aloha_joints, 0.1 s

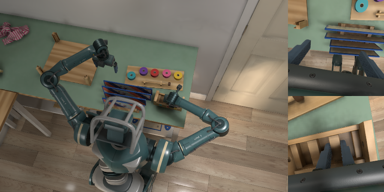R joints 109 47 -111 124 -102 71 -105, 437 -162 34, 33 3 -94, 7 -100 0, 22. L joints 147 45 -122 96 -51 99 -138, 412 248 267, 0 0 -100, 0 -100 0, 110. Torso joints 251. Base. Camera -273 -266 1601, 40 17 -90, 34 -94 -3
[2.574, 0.781, -2.133, 1.668, -0.896, 1.727, -2.401, 1.00, 1.899, 0.822, -1.931, 2.156, -1.780, 1.246, -1.839, 0.20, 0.251, 0.000, 0.000, 0.000]

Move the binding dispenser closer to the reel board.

[2.574, 0.781, -2.133, 1.668, -0.896, 1.727, -2.401, 1.00, 1.892, 0.823, -1.933, 2.157, -1.791, 1.240, -1.835, 0.00, 0.251, 0.000, 0.000, 0.000]
